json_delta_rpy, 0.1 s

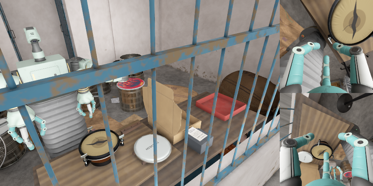R 613 -168 364, 0 0 -100, -99 11 0, 74, tips 0 -45 146, 39 22 147, -39 22 147. L 404 127 249, 0 0 -100, 100 -4 0, 41, tips 0 29 147, 24 -14 146, -25 -14 146. Base. Camera 1308 -94 822, -74 49 -46, 58 82 -6

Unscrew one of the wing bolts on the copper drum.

{"right": {"position": {"x": -0.3, "y": 0.3, "z": 0.3}}, "left": {"position": {"x": -0.3, "y": 0.3, "z": 0.1}}, "base": {"forward": 1.4, "left": -2.6, "turn_left": -0.1}}
